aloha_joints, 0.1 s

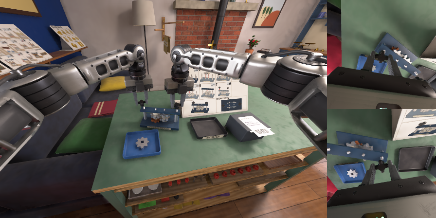R joints 100 14 -95 63 -80 92 34, 544 -73 133, 0 0 -100, 25 -97 0, 35. L joints 94 13 -83 53 -92 98 56, 573 96 132, 0 0 -100, 25 -97 0, 35. Torso joints 347. Base. Head -1 36. Camera 127 -2 415, 80 -1 -59, -2 -100 0
[1.633, 0.219, -1.453, 0.932, -1.601, 1.712, 0.969, 0.32, 1.743, 0.246, -1.661, 1.101, -1.401, 1.605, 0.602, 0.32, 0.347, 0.000, 0.000, 0.000, -0.018, 0.635]

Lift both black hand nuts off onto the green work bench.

[1.633, 0.328, -1.442, 1.075, -1.591, 1.730, 1.396, 0.22, 1.750, 0.313, -1.634, 1.282, -1.406, 1.612, 0.344, 0.22, 0.347, 0.000, 0.000, 0.000, -0.015, 0.634]
